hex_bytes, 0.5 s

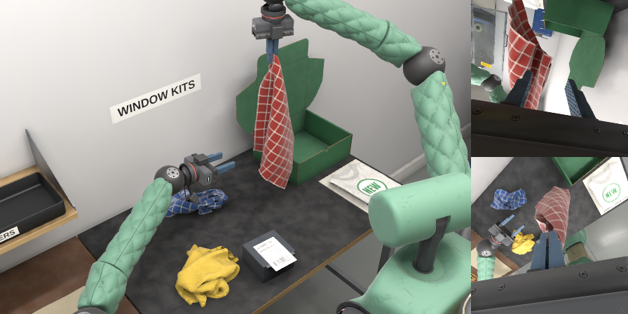R 96 678 1409, 0 100 0, 97 0 26, 2. L -49 987 1322, 77 13 63, -63 0 77, 53. Base. Camera 1223, -1 59 81, 100 2 0

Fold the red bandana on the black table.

7FB8048017FA7F64D5FF87C870C8FB8388F380E8E2800800800
